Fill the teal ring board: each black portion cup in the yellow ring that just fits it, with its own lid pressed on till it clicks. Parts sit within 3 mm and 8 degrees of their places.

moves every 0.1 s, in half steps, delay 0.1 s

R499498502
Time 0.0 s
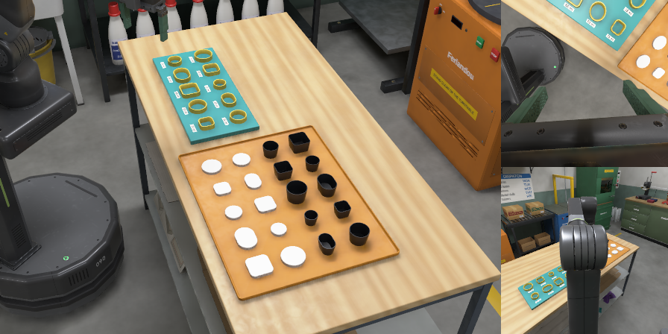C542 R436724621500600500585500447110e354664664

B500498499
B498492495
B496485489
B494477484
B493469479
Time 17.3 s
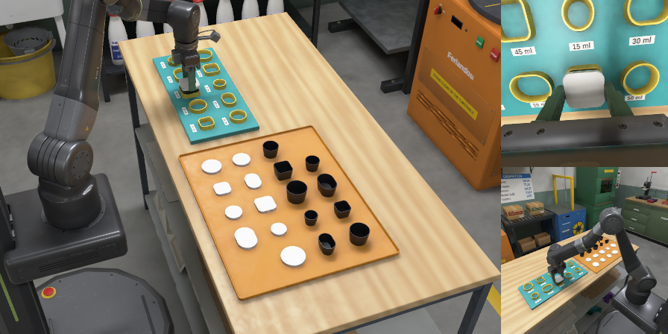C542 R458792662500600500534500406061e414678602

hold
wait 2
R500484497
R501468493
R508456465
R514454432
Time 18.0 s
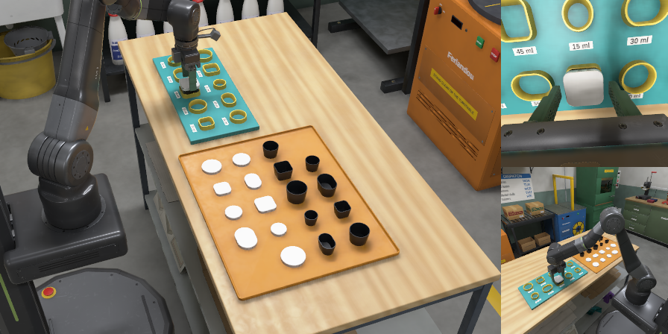C542 R458789661500600500534500406068e413675598

R522466407
R523482395
R526492389
R527496388
R527498388
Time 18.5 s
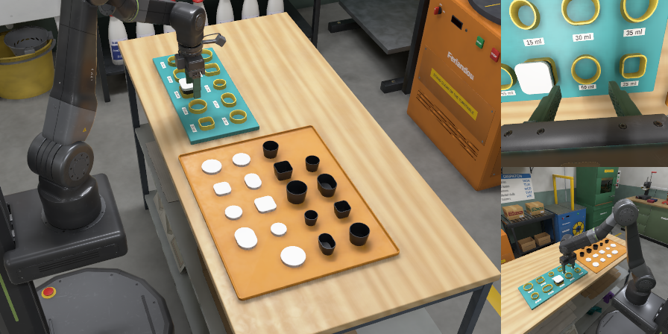C542 R463783638500600500534500406068e412668584

R527498388
R527498388
R527500388
R526500389
R526502389
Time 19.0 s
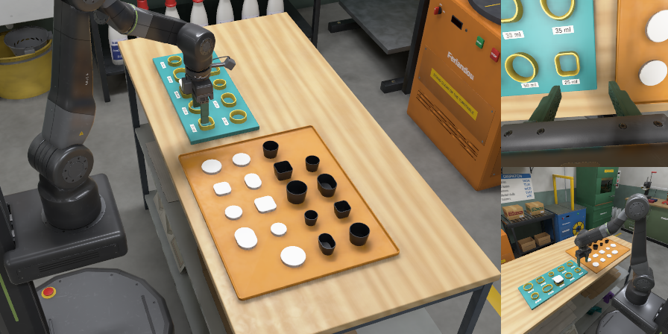C542 R471783605500600501534501406068e411663567

R527512391
R526526395
R521548414
R515566437
R509560466
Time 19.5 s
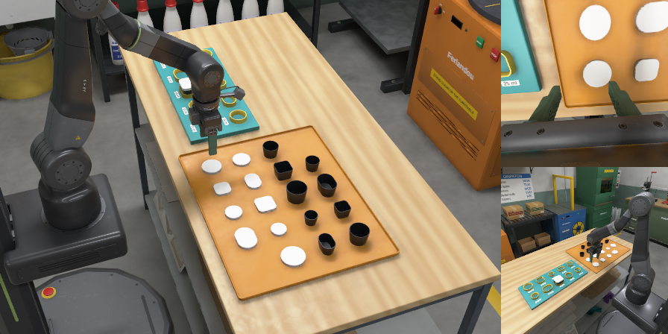C542 R477790579500600501534501406068e418664563

R503542487
R500520497
hold
hold
hold
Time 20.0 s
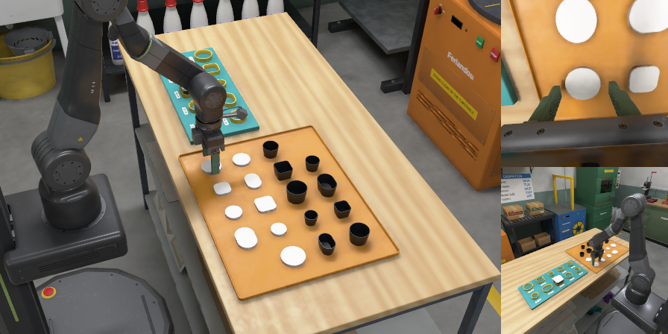C542 R478798576500600500534500406068e423666565

R500510503
R501520506
R502518504
R499510502500500500460
R498506499500500500460
R498504499500500500460
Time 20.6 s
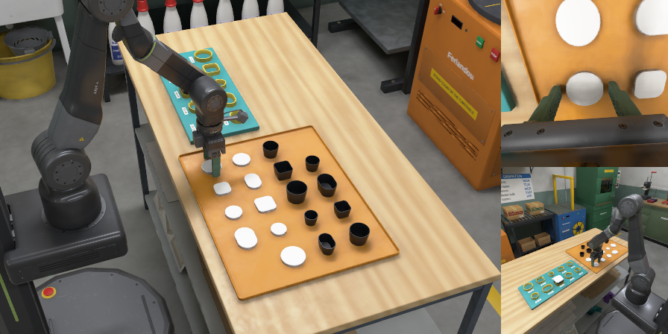C542 R478802577500600500534500406068e426667567

R500502500500500500460
R500500500500500500490
R498500499500500500490
R498500499500500500490
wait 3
R498488499
R501470498
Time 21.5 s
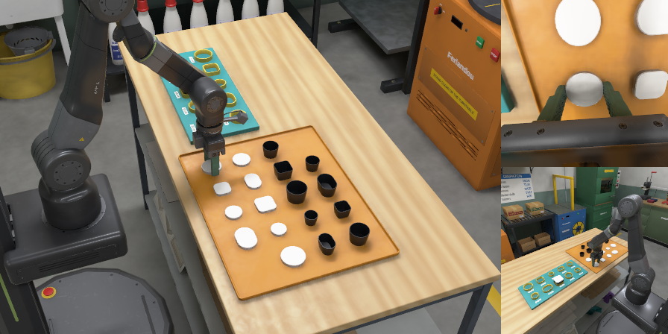C542 R478801577500600500534500406053e425667566

R507444495
R514426489
R534422474
R556430460500500500500
R573452451
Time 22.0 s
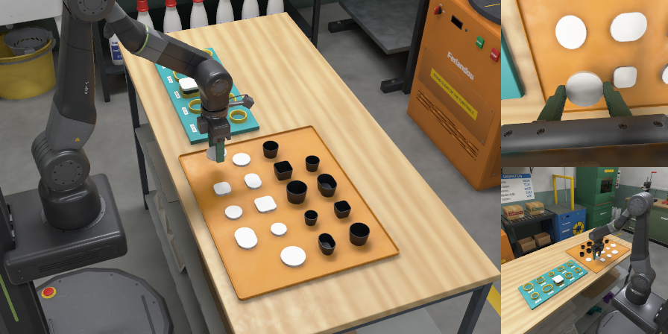C542 R483785573500600500534500406053e418663560

R581474445
R585490440
R588496440
R588500440
R586500439
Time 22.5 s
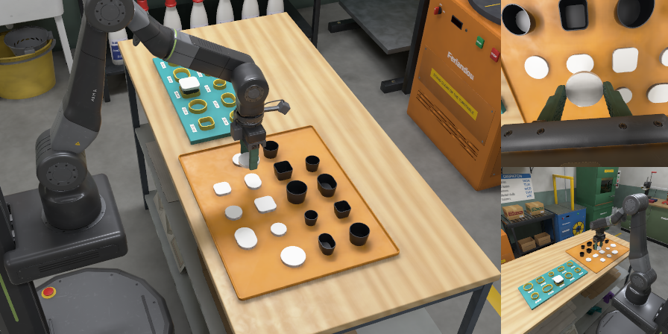C542 R508780556499600500534501406053e432668556

R585498440
R586498441
R586500441
R585500440
R585498440
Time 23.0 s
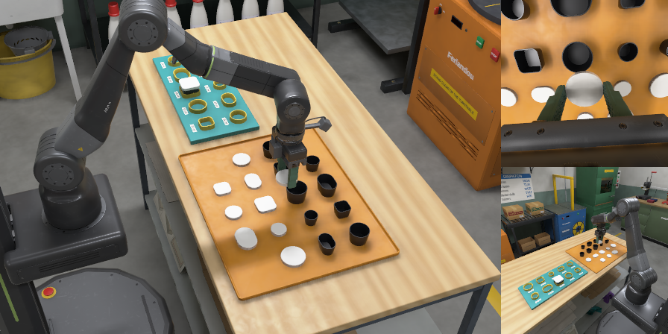C542 R529780542499600500534500406053e447676551

R585498440
R585498440
R585500440
R586500441
R585504443
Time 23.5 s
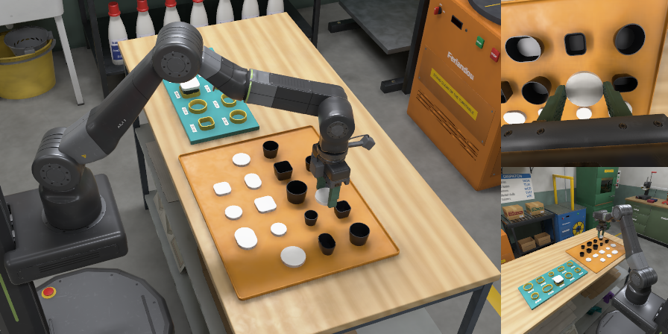C542 R552780525499600500534500406053e465690544

R577510447
R568518452
R544520469
R520522485
R505510497
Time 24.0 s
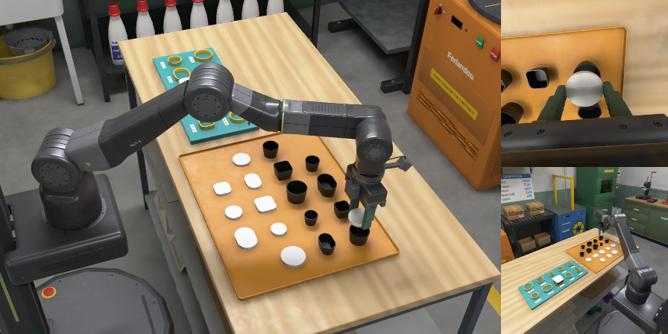C542 R569785513499600500534500406053e481711537

hold
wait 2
R497498503
hold
R496498505
hold
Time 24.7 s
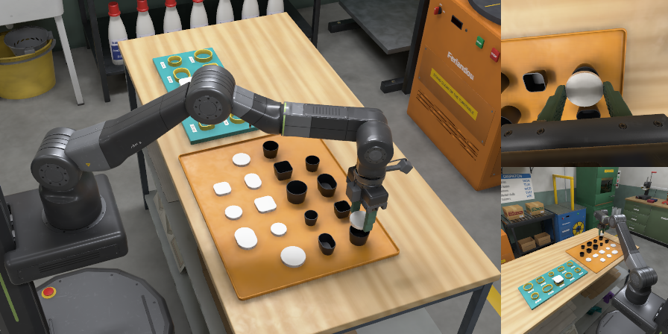C542 R570786513500600500534500406053e481712537

hold
R497498503
hold
hold
R498508499
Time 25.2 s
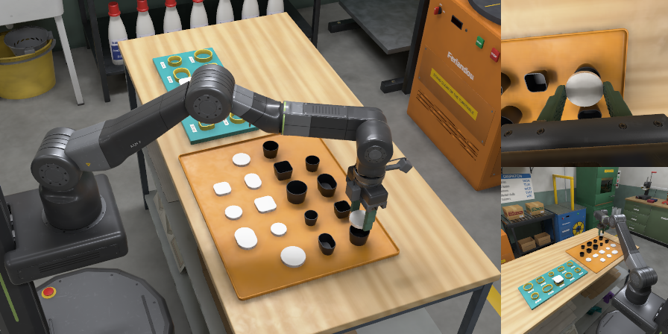C542 R570786513500600500534500406053e481712537

R500520497
R497528497
R497526500
R497520500
R497516500
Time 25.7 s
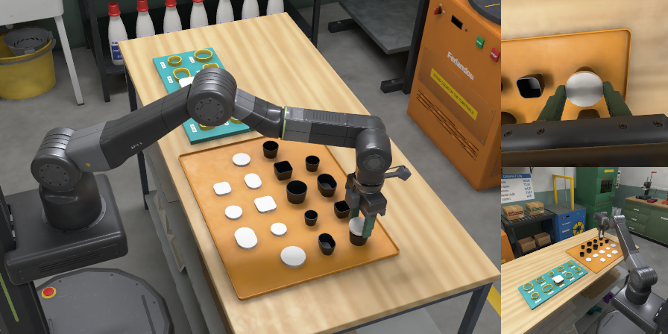C542 R570792513500600500534500406053e482713537

R497512500
R499512502
R499514502
R497516500
R497518500
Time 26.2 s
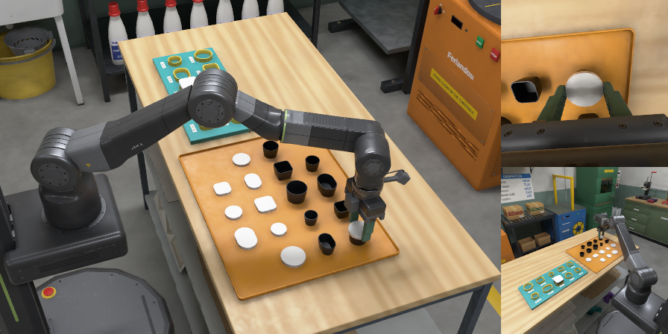C542 R570795513500600500534500406053e483715537

hold
hold
R499502502
R499486502
R495458503
R487432513
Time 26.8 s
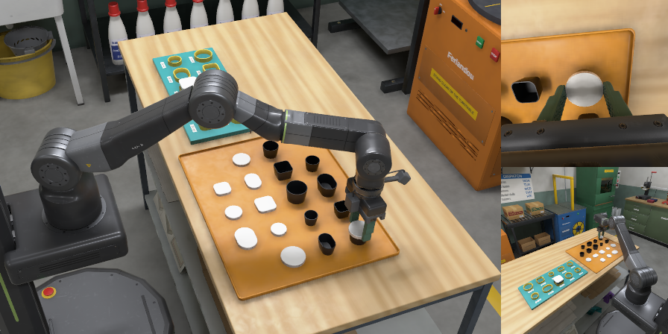C542 R570794513499600500534500406053e483715537

R468424536
R450432558
R436452572
R429474581
R426490584
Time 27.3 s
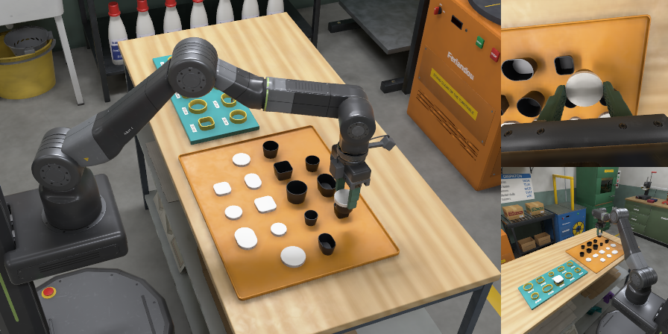C542 R559778526500600500534500406053e472698543

R425494586
R425496586
R425498586
R425498586
R426498587
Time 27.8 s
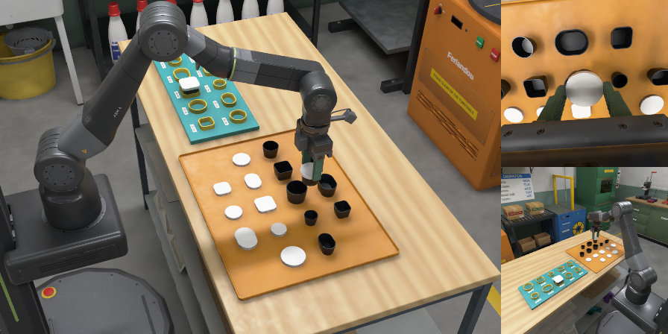C542 R538777551500600500534500406053e453681555

R426498587
R426498584
R426498584
R426498584
R426498584
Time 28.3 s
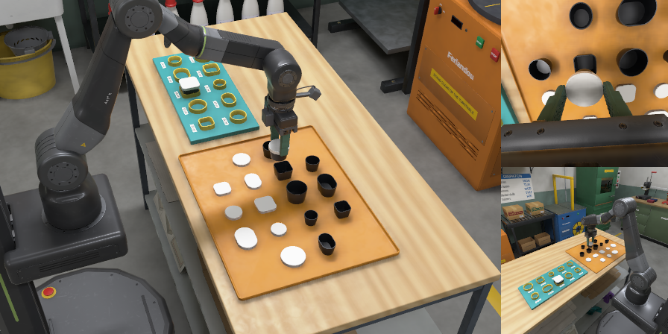C542 R521777572500600500534500406053e442674562

R426498584
R426498584
R426498584
R426498584
R428500586
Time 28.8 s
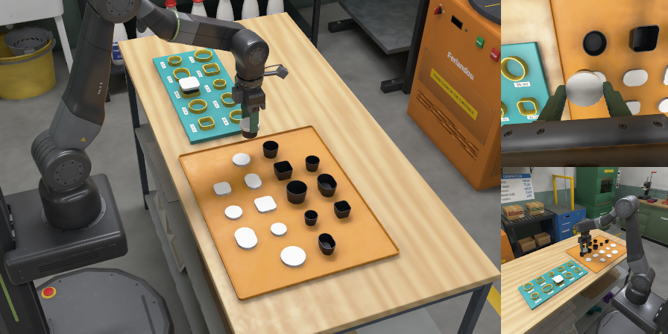C542 R502777595500600499534499406053e429669569

R426500584
R426498584
R426498584
R426498584
R427500583
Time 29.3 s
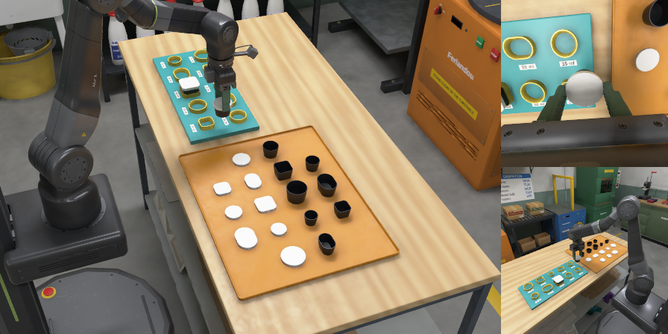C542 R483777618500600499534499406053e419667576

R429502581
R431510578
R439518569
R459522547
R479522522
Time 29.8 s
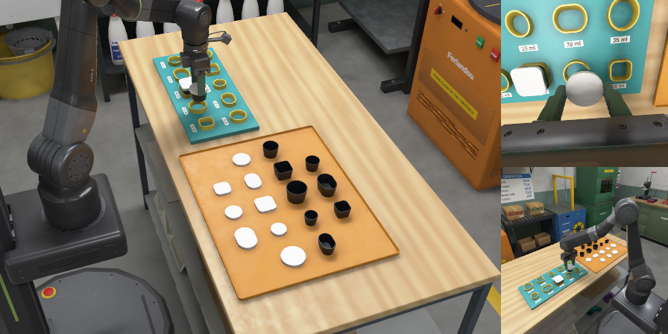C542 R465780639500600499534499406053e413668584

R492514506
hold
hold
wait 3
R502498494
R504500493
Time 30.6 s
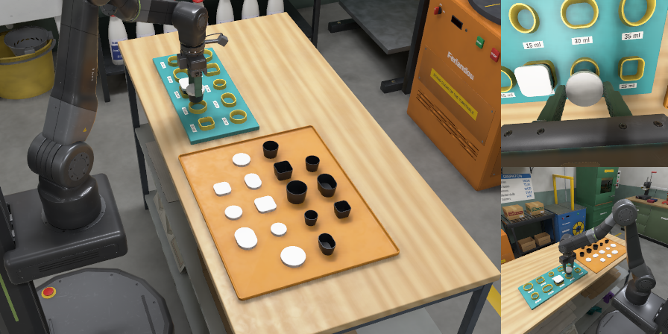C542 R464783641500600500534500406053e413669587

hold
hold
hold
R500510500
R502522501
R502528501
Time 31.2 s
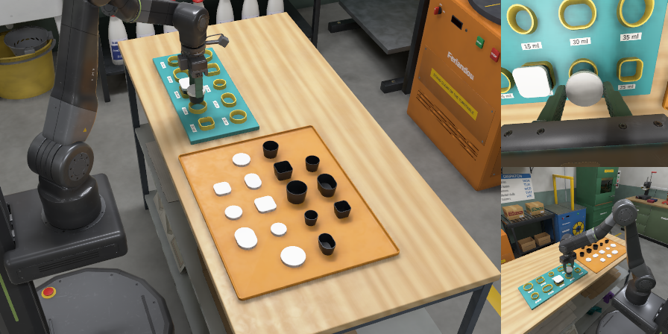C542 R465784640500600500534500406053e413670587

R500526500
R498522499
R498520499
R500514497
R501508498500500500513
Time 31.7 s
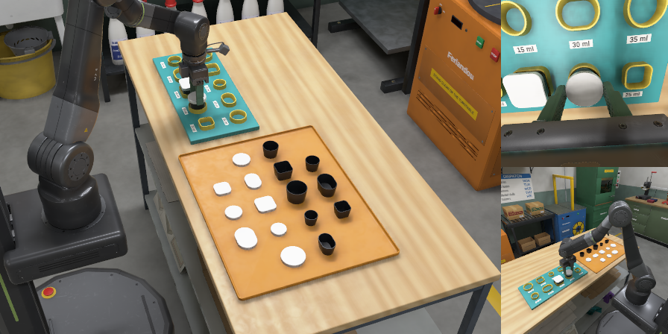C542 R465791641500600500534500406053e415672591

hold
R498500499
hold
hold
hold
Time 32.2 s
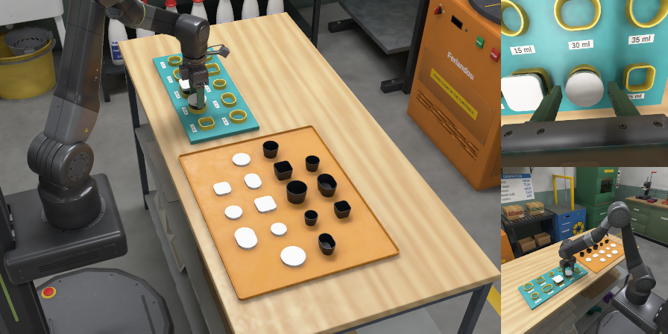C542 R465792641500600500534500406066e416672591

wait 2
R500486497
R502472494501500498497
R512456476
R525450453
R540460432
R548476415
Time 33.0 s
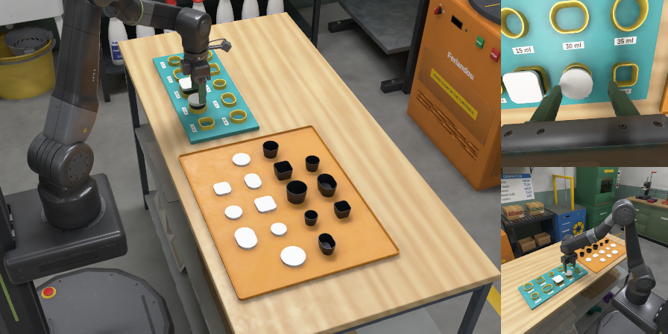C542 R467784636500600500534500406064e414669585

R552490408
R553496406
R553498409
R552500408
R552502408
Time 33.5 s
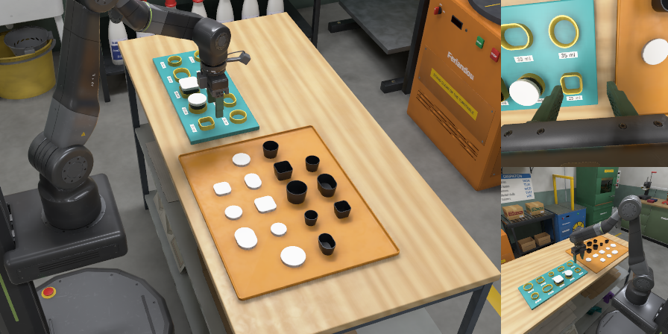C542 R482781611500600501534501406063e419666572

R553506409
R551520412
R547538420
R535558438
R523568459
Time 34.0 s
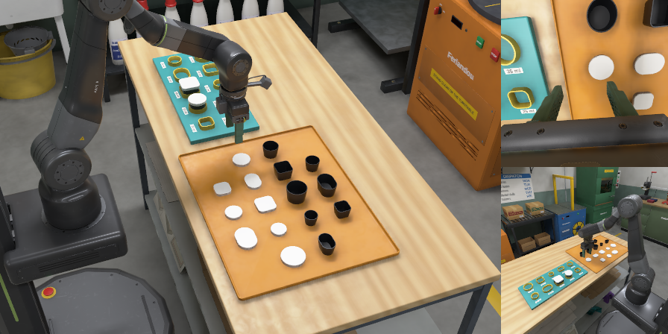C542 R495786589500600501534501406063e426668568

R509556479
R502536491
R498516499
hold
hold
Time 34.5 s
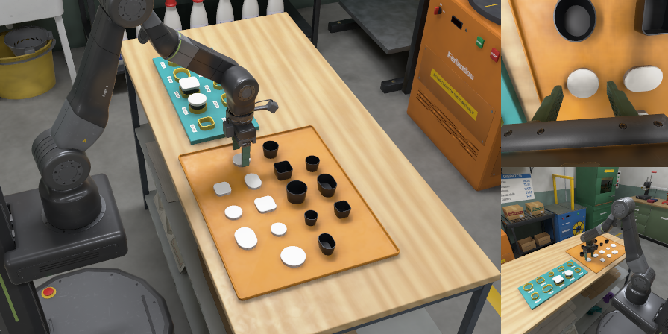C542 R498798584500600500534500406063e435672570

hold
hold
hold
R496498502
hold
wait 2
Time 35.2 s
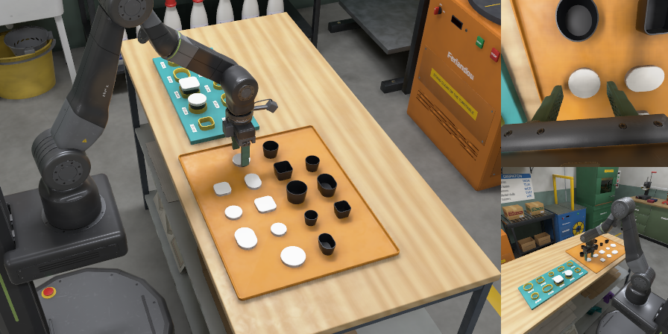C542 R497798584500600500534500406063e435672570

R503510500
R504520501
R502520501
R498512499500500500460
R498506499500500500460
R498502499500500500460
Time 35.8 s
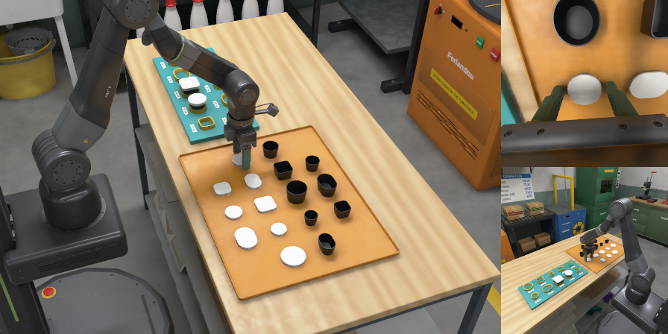C542 R498802584500600500534500406063e438674571

hold
R497498500500500500460
R497498500500500500490
R498498499500500500490
R498498499500500500490
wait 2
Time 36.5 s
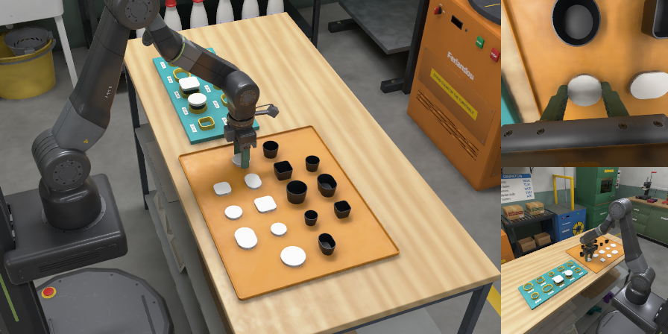C542 R498802584500600500534500406048e438674572

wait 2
R498488499
R498472499
R504448501
R515432504
R540432514
R561446524
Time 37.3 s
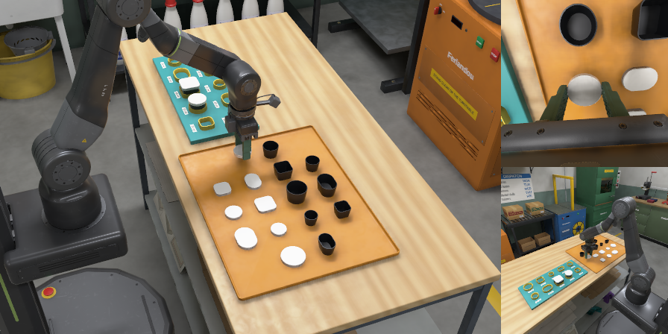C542 R501790585500600500534500406048e433671569

R573470528
R571492527
R553506520
R530510511
R510506503
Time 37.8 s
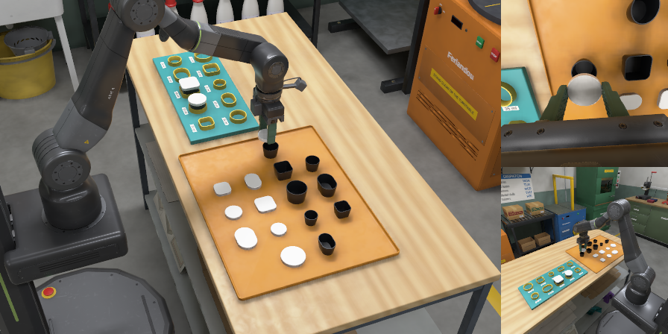C542 R517786591499600500534500406048e443677573

hold
hold
hold
R498510499
R500522500
R500528500
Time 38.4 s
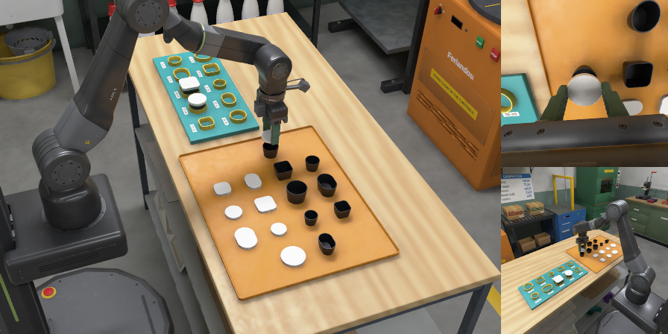C542 R518788592500600500534500406048e443678573

R498526499
R498522499
R498518499
R498514499
R498514499
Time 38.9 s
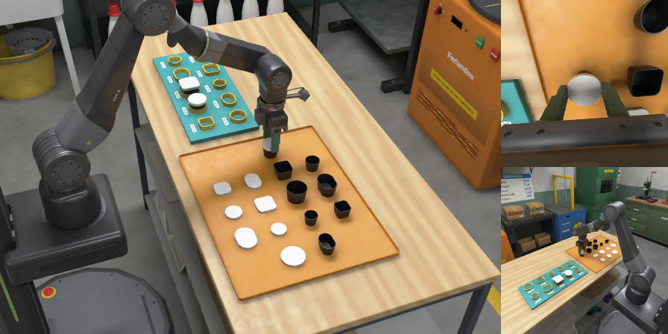C542 R518794592500600500534500406048e446680574

R498514499
R498516499
R498518499
hold
hold
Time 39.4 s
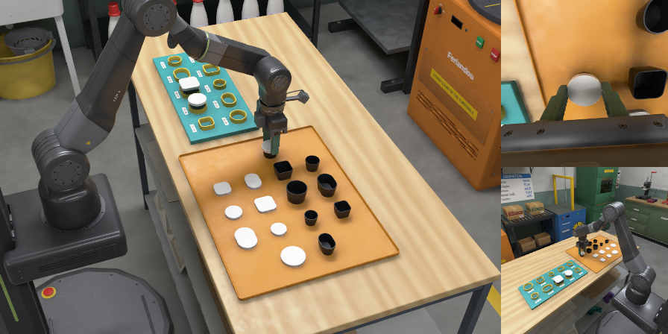C542 R518796592500600500534500406048e447681575

R498504499
R497490500
R497466503
R491442511
R475434531
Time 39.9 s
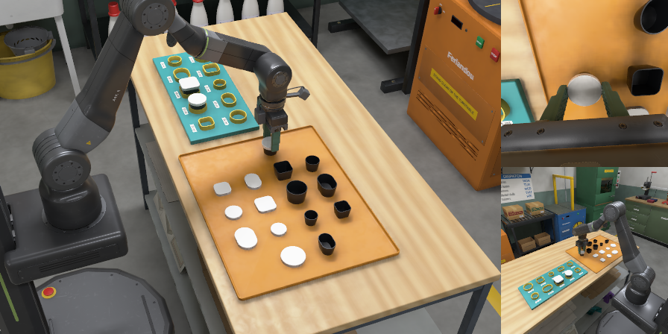C542 R518790593500600500534500406048e444678574

R460442555
R449460575
R445478584
R440492586
R442498584
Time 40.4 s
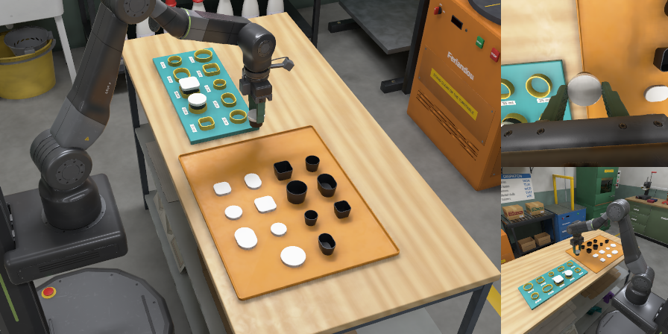C542 R507781610500600499534499406048e435674577

R444504578
R450508570
R466512547
R481514526
hold
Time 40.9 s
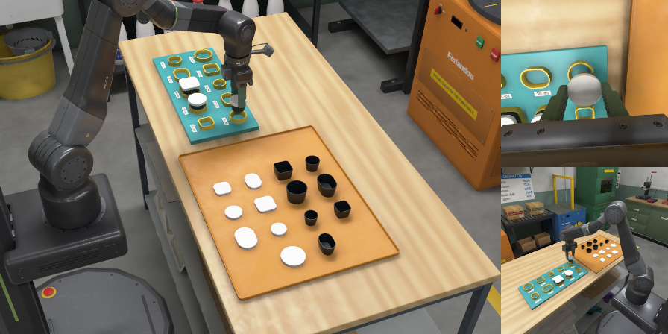C542 R495783628500600499534499406048e429675585

R497502500
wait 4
R500498497
hold
hold
hold
R500510500
R502524501
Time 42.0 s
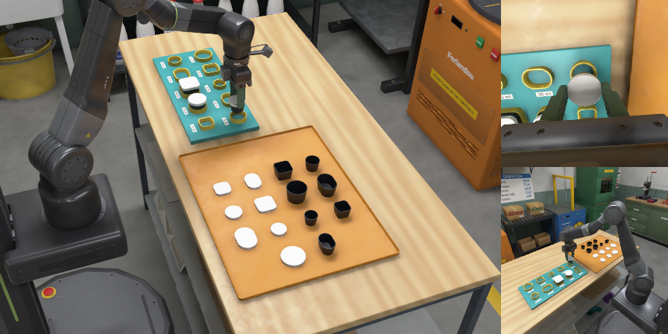C542 R495784628500600500534500406048e429675586

R502530501
R500526500
R500522497
R500518497
R498512499
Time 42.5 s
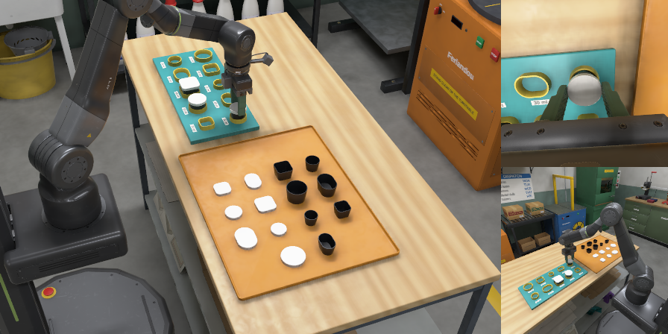C542 R496791629500600500534500406048e432678589

R498508499500500500513
R498504499
hold
hold
hold
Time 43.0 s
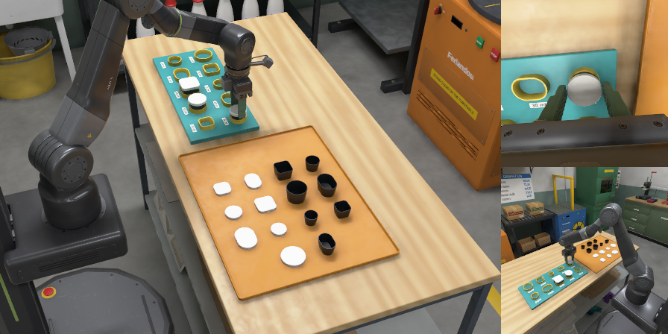C542 R496793629500600500534500406061e433678590

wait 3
R498488499
R499474494500500500509
R503462471
R508458442
R513468418
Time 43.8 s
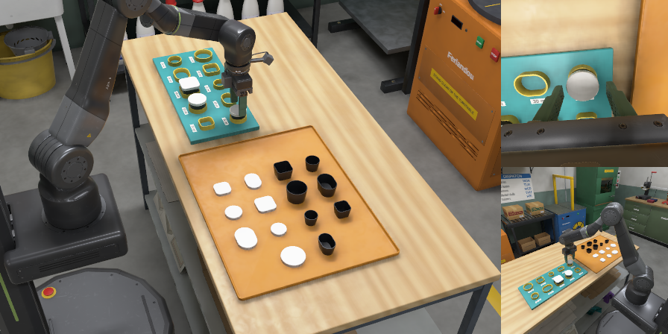C542 R496789627500600500534500406061e431676587

R516482405
R517492397
R515496396
R515498396
R514500398
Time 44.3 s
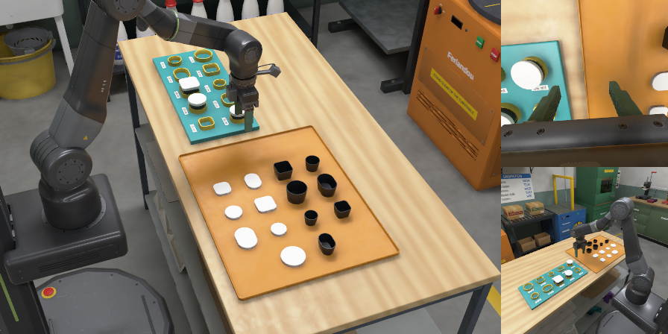C542 R500784602500600500534500406070e430671574

R514500398500502500500
R517502397
R515514399
R515526406
R511544424498500499500
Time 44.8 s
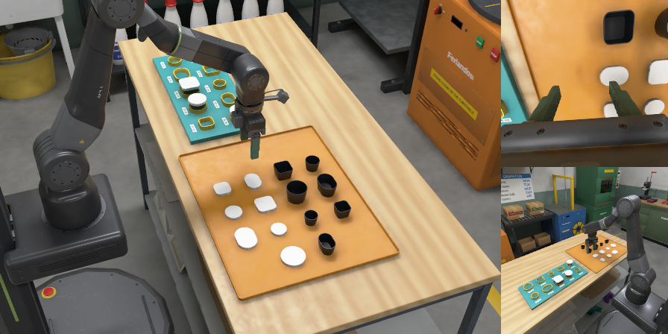C542 R504786575500600501533501406070e432669563

R507556447
R503550471
R500534490
R498516499
hold
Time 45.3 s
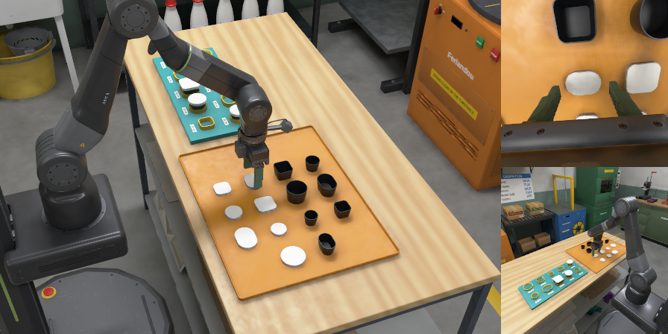C542 R506798562500600500533500406070e441673561

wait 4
R499500502
hold
R499498502
hold
R497498500
